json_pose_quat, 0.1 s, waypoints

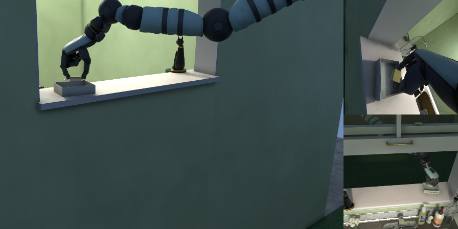R 733 185 1177, 6 -16 -99, 94 33 1, 19, tips 15 22 124, 22 69 125, 5 44 67, -12 41 59, -27 39 54. Base. Camera -32 1375 1454, 33 -90 -27, -93 -35 5
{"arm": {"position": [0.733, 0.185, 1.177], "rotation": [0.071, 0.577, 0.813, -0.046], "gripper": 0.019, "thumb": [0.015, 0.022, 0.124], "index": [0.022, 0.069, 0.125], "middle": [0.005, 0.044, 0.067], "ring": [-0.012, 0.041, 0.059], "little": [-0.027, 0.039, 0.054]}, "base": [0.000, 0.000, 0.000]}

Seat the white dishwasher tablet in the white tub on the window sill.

{"arm": {"position": [0.733, 0.184, 1.168], "gripper": 0.004, "thumb": [0.016, 0.027, 0.123], "index": [0.021, 0.063, 0.124], "ring": [-0.011, 0.041, 0.059]}}
